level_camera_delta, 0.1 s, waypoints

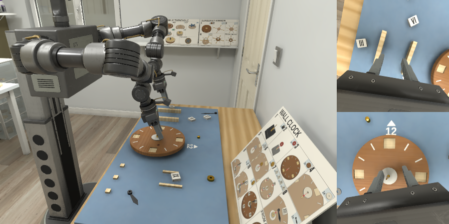R -35 488 881, 34 94 3, 9 0 -100, 51. L -10 459 1207, 29 96 -3, -7 -1 -100, 48. Camera 566, 0 40 92, 100 0 0

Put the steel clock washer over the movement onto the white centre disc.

R575503403501512501491 L429532436499461510499
